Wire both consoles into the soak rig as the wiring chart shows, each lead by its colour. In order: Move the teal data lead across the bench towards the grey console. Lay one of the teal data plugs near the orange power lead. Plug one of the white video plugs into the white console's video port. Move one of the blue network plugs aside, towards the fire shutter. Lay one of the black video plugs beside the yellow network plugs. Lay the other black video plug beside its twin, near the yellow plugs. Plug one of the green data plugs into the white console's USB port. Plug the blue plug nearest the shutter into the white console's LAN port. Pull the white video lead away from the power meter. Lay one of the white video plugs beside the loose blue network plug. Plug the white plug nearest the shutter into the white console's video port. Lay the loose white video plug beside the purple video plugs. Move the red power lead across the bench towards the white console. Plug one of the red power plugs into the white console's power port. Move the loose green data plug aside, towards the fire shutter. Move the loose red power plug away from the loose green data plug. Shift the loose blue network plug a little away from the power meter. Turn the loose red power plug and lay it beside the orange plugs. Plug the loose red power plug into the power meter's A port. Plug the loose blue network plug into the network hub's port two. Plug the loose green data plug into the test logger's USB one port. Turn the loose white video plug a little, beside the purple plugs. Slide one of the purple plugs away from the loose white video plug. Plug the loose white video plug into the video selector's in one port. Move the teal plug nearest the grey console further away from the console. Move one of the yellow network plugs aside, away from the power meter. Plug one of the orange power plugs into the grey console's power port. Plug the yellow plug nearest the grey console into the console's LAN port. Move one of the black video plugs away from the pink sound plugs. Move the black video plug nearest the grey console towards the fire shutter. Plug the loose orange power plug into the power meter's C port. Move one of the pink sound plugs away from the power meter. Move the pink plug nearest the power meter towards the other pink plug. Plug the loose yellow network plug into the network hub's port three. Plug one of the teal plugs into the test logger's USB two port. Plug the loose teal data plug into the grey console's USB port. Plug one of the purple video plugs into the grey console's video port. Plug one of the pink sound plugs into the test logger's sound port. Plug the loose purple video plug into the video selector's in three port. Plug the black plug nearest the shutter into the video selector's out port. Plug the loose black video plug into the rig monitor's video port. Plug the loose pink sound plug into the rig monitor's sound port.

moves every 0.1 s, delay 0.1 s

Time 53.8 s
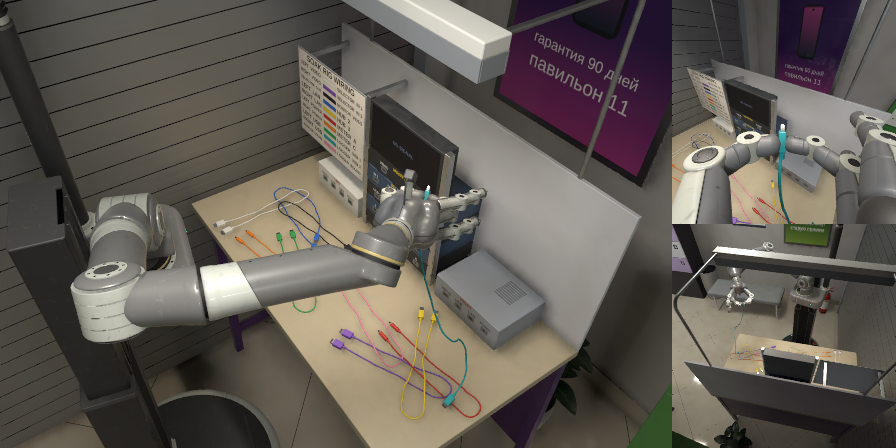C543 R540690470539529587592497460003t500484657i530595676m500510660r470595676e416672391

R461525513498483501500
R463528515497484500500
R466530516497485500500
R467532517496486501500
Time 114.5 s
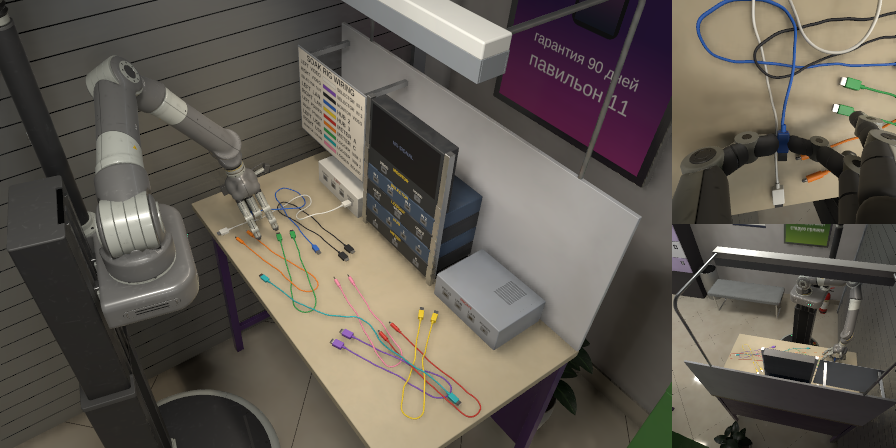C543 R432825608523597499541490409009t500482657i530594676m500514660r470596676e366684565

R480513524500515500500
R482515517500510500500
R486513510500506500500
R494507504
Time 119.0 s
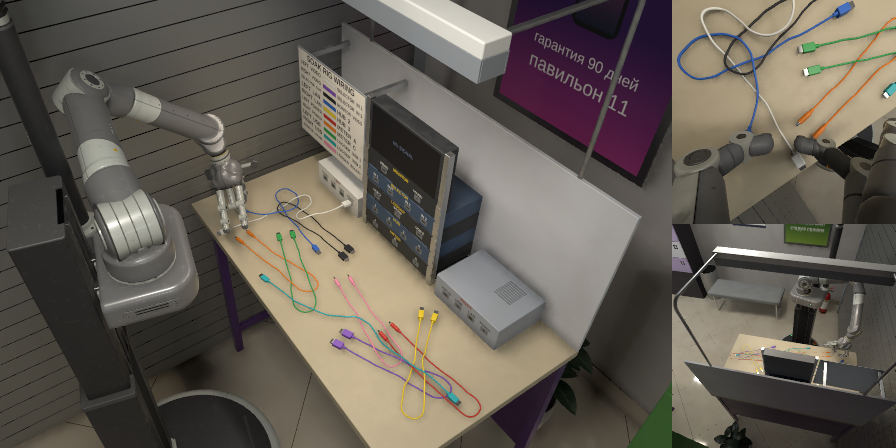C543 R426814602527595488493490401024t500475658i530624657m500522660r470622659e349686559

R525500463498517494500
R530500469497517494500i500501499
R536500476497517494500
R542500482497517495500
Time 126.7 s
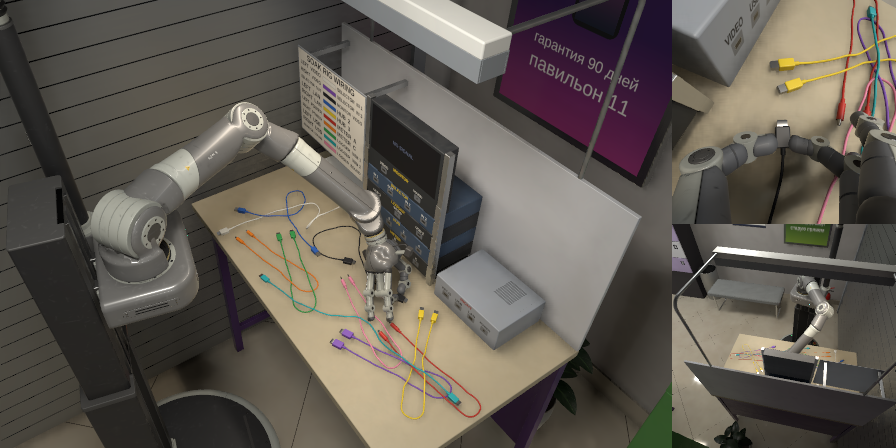C543 R542830525535583457440485422012t500480658i530595676m500516661r470601673e441710559

hold
hold
hold
hold
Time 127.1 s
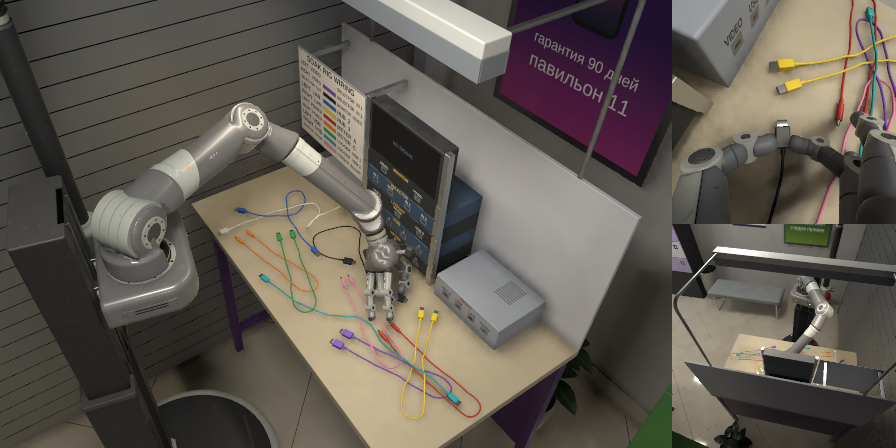C543 R542830525535583457440485422012t500480658i530595676m500516661r470599674e442711559

R500500500500500500500
hold
hold
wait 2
Ri500501500r500498501
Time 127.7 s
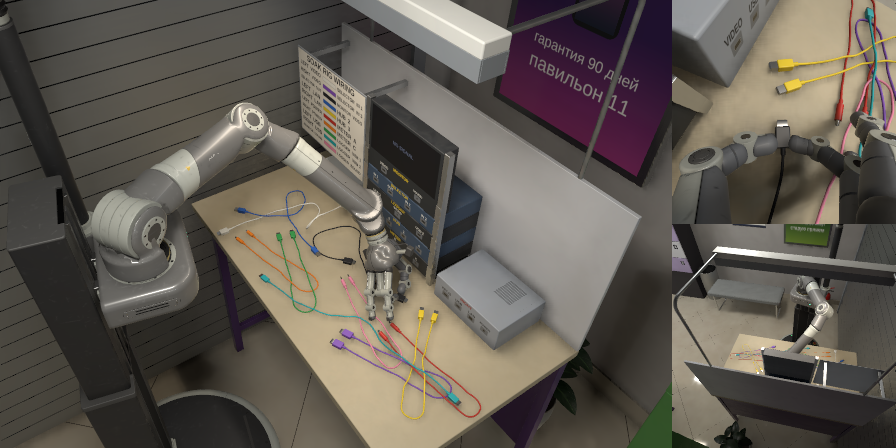C543 R542830525534583457440484422012t500480658i530595676m500516661r470598675e442711559

Rt500504498i500510495m500493496r500506497
Rt500498499i500520488m500502498r500513493
Rt500495500i500520487m500506499r500523485
Ri500516489m500507500r500521485
Ri500512491
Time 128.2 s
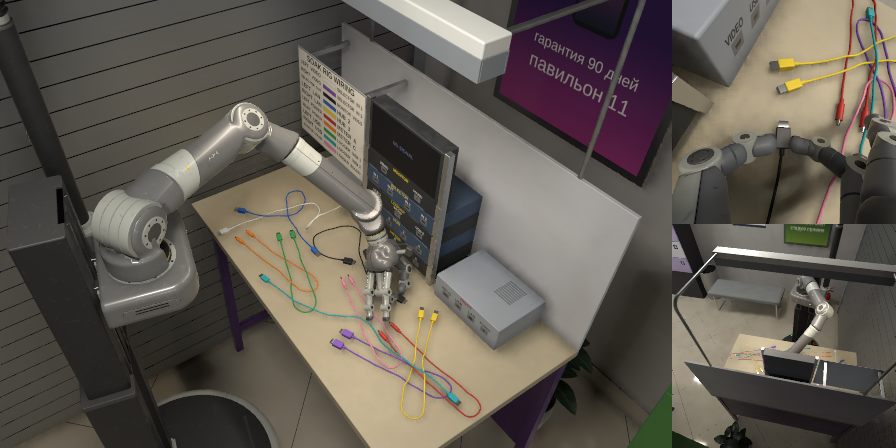C543 R542830525535583457440485422015t500479657i530612667m500517659r470611668e441711559

Ri500508493
hold
R500501499i500502498
R500503499501499498500
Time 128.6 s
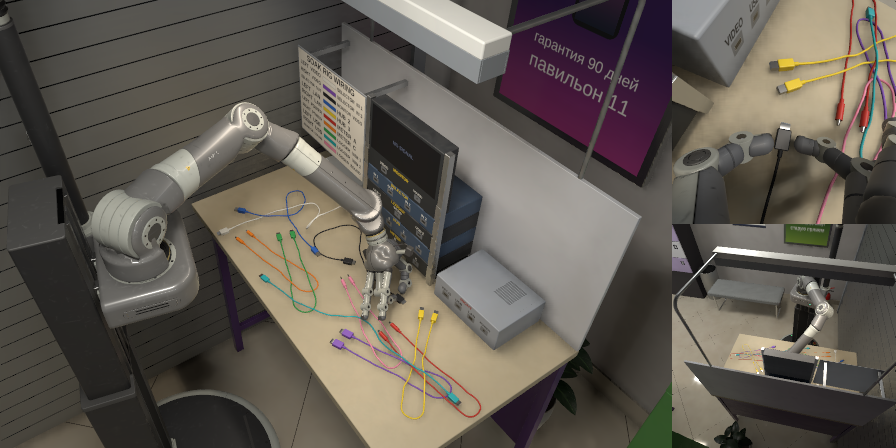C543 R542830525535583457440485422024t500475658i530624658m500523660r470624657e441710559

R501503498502499497500
R500498499
R500491500
R500485500
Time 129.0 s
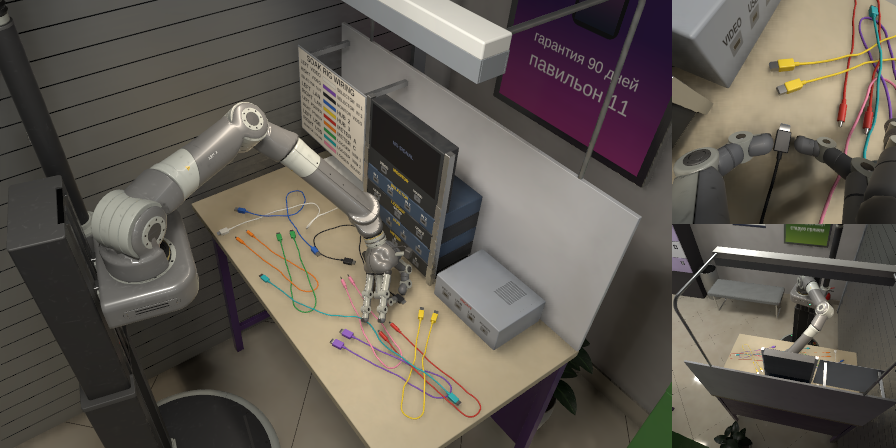C543 R542831525537583459440488421024t500475658i530625657m500523660r470624657e441710560

R500484500
R500490500
hold
hold
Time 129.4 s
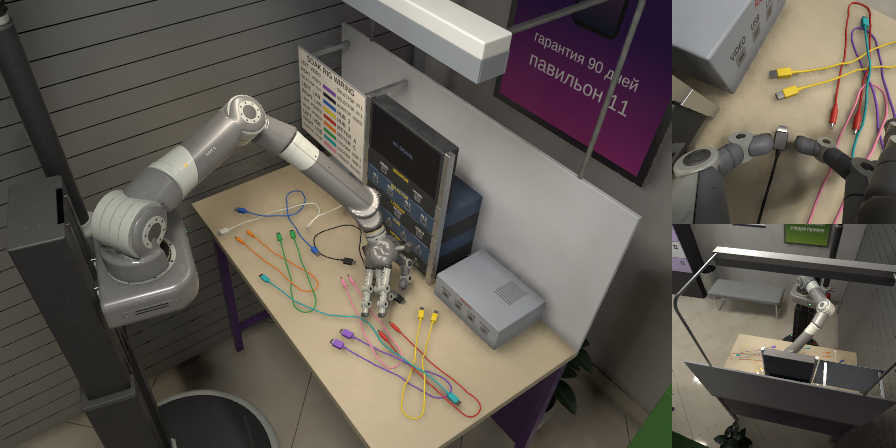C543 R542825525537583459440488421024t500475658i530625657m500523660r470624657e440705560

R496488500501499500500
R490476501502497501500
R477474503503492503500
R463479504504489505500
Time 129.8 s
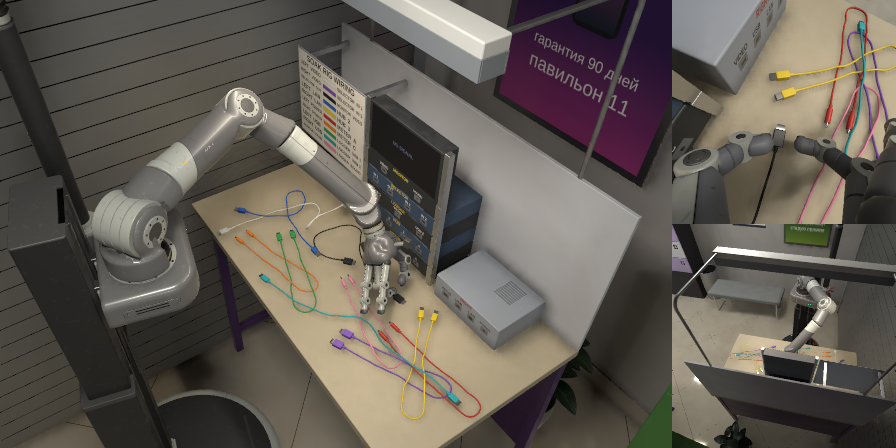C543 R540820525538584461442489419024t500475658i530625657m500523660r470624657e439698560

R455488506504488506500
R452495508503489506500
R453498513503488507500
R456499519503488507500
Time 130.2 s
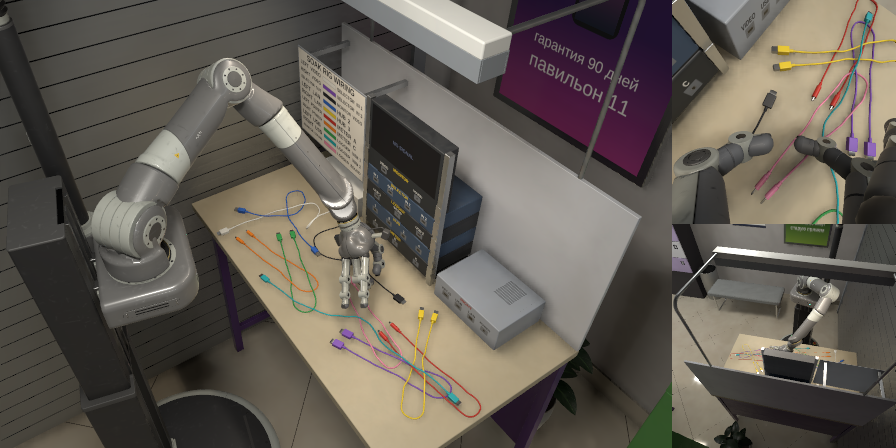C543 R522814528537589473458490410024t500475658i530625657m500523660r470624657e434676556

R464499528502492505500
R473499539
R484500548e471510517
R493503549e476517517
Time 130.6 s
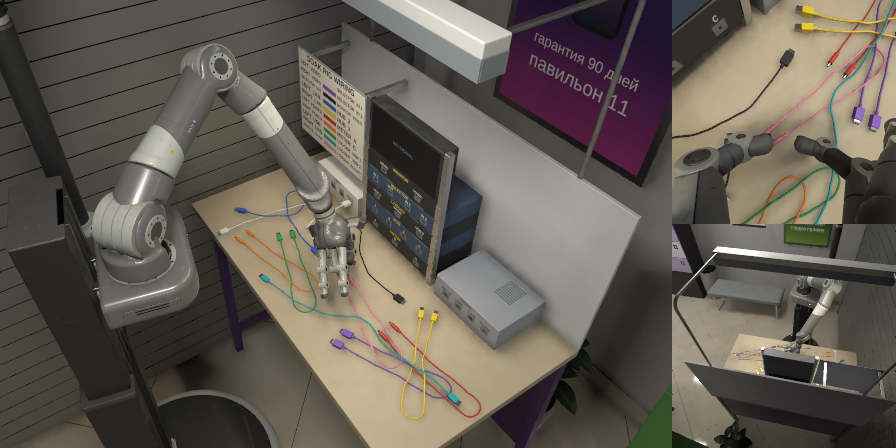C543 R505813541534592480471491405024t500475658i530625657m500523660r470624657e425669556

R499514541e486525516
R500524531e495530514
R500527519e501527510
R500524508e504521506
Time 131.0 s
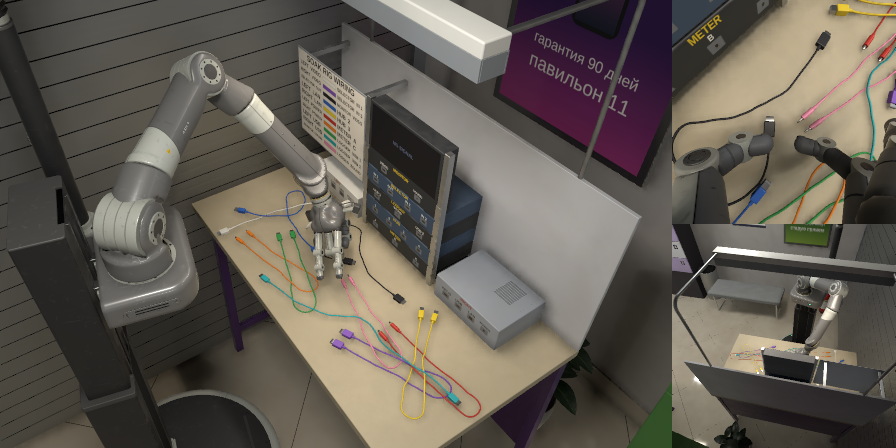C543 R504819559534592479470490405024t500475658i530625657m500523660r470624657e418679564

R501513501e504510502
Re503500499
R500500500
hold
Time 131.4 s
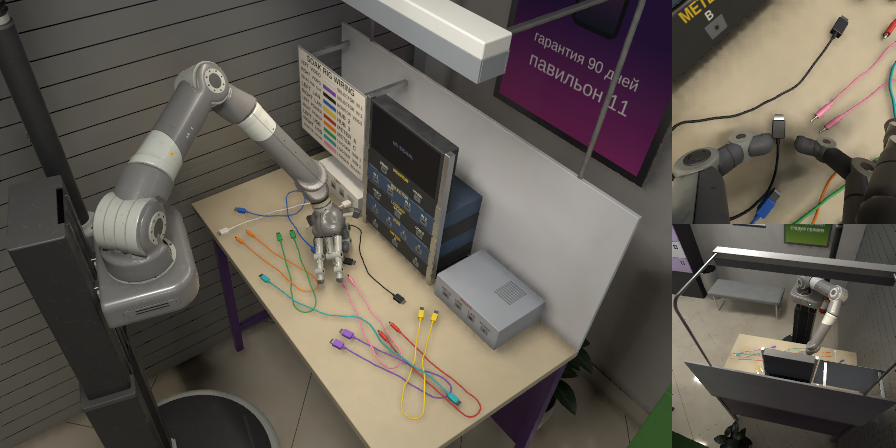C543 R504825561534592480470490405024t500475658i530625657m500523660r470624657e419685565

R500501500
R504504501501501501500
R508509501501503501500
R507513501
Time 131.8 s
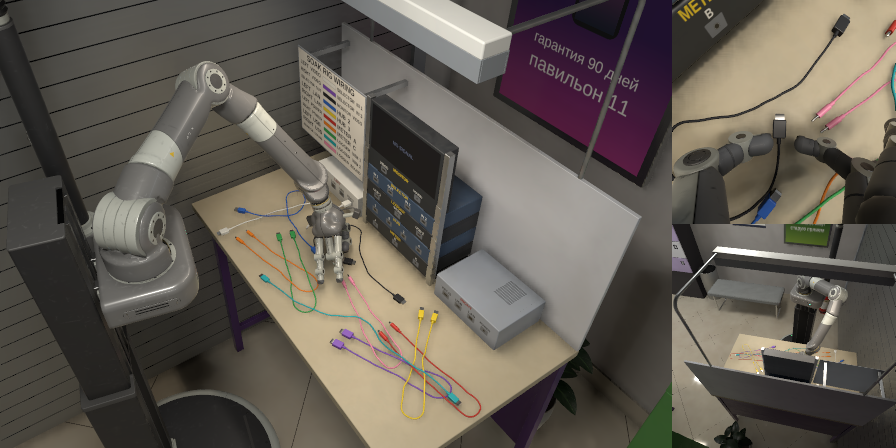C543 R504826562533592480470491405024t500475658i530625657m500523660r470624657e421685565

R502515501
R499511500
R500506500
R501503499
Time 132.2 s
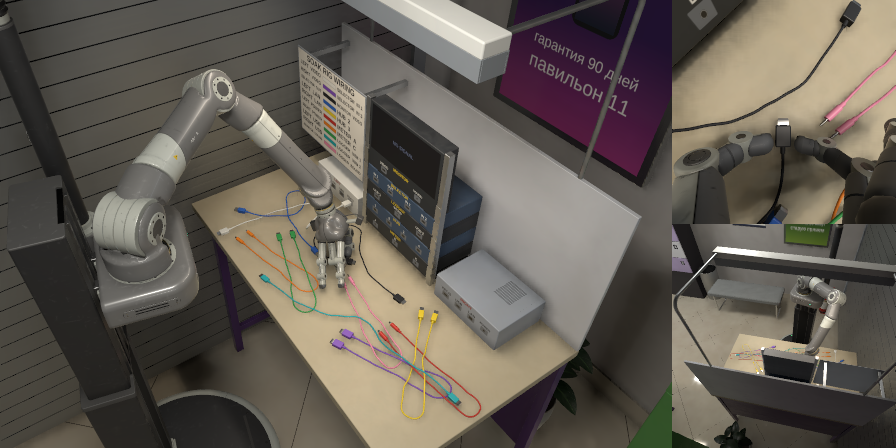C543 R506832562532592480468491406024t500475658i530625657m500523660r470624657e423691566

R500502499
hold
hold
Rt500504501m500495500
hold
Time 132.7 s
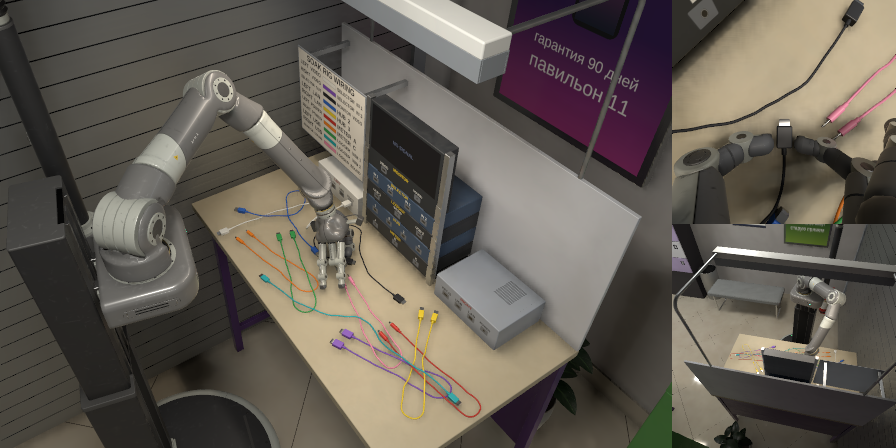C543 R506832562533592480468491406024t500476657i530625657m500523660r470624657e423691566

Rt500504501m500495500
Rt500503501m500495500
Rt500499500i500499501m500498499
Rt500500499i500495504m500496497r500495504
Rt500501499i500493506m500495497r500493506
Rt500503499i500492506m500494498r500492506
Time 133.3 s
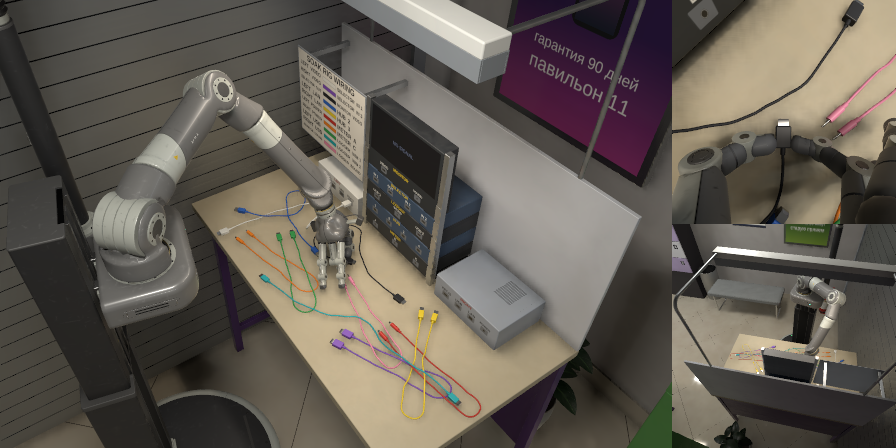C543 R506832562533592480468491406016t500479657i530623658m500518660r470623658e423691566

Ri500492506m500495498r500492506
Ri500492506r500492506
Ri500492505m500495498r500492506
Ri500492505
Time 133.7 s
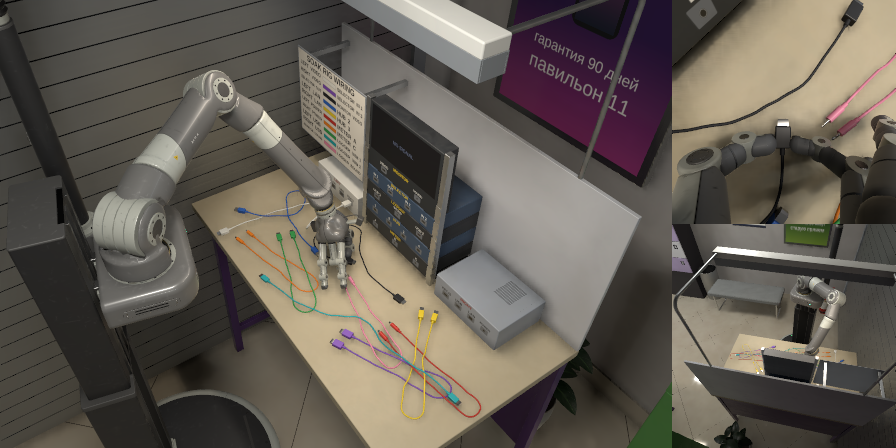C543 R506833562532592480468491406015t500479657i530613665m500517660r470616664e423691566

Rt500503499i500492505r500492505
R502497497500501500500t500505498i500493504m500492496r500492505
R504488492501502500500t500507497i500492504m500490495r500492505
R509481484501505500500t500506498i500492504m500492497r500492505
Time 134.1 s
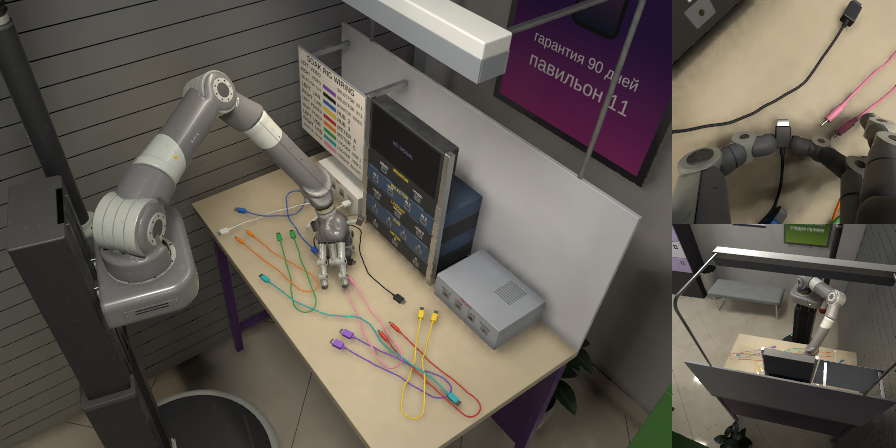C543 R506832561532592479467490406013t500479657i530604671m500516659r470612667e423691566

R515480474500510500500t500505498i500494503m500493497r500492505
R520485467500514500500t500503499i500496502m500496499r500492505
R524490465500515500500m500495498r500492504
R524497464500516500500i500500501r500495502
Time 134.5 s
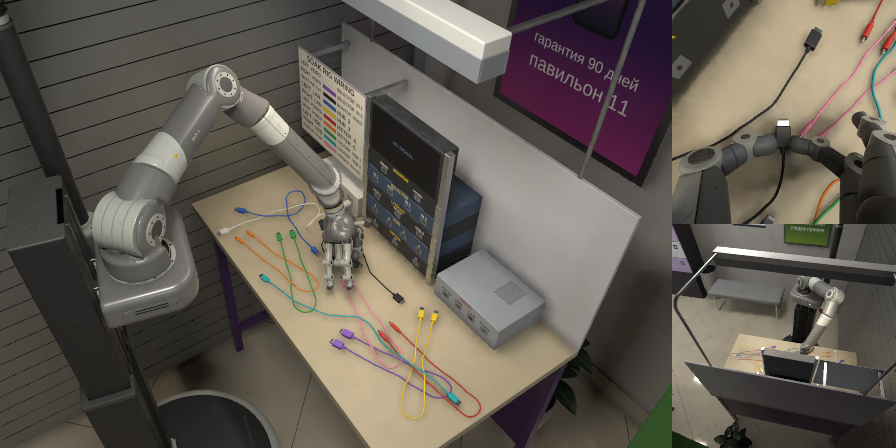C543 R512824551529593475454491412013t500480657i530596675m500516660r470602673e428686562

R524503463500517500500
R523510464500515500500r500499500
R521515467499512500500t500504498i500499500m500494497r500499501
R516517473499509500500t500503499m500495498r500498501
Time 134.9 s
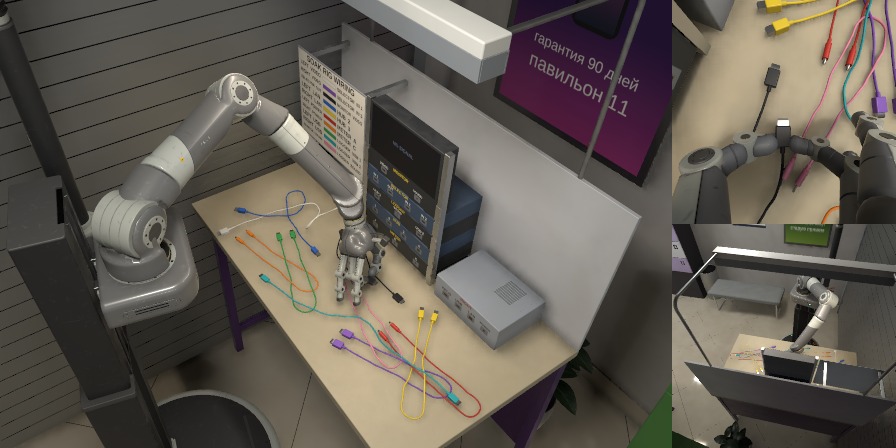C543 R522825535522593469434491425013t500480657i530596676m500516660r470597675e438691559

R511517482500505500500m500496498
R507512489r500500499
R503509494t500503498m500495497r500496502
R502506497501499498500t500504498m500493497
